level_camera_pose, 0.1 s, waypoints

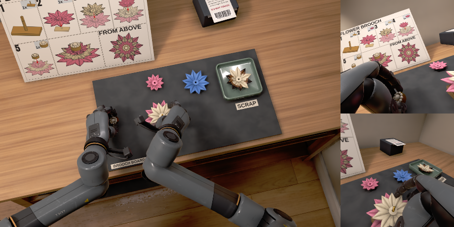R -4 1222 422, -34 90 28, 70 5 71, 39, tips 17 8 123, 27 85 125, 6 44 67, -13 41 60. L -156 1236 415, 26 89 39, 33 29 -90, 19, tips 16 -28 123, 25 -64 125, 6 -63 124, -13 -41 61. Camera 1280, 1 94 33, 100 -1 0
R499806355466590528570505571039t500500500i500500500m500500500r500500500 L461809354526589539533529410019t500500500i500500500m500500500r500500500

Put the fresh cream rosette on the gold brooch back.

R499805355465590528570505572046t499495500i500505500m500500501 L461809354526589538533529410004t500496499i500502499m500501500
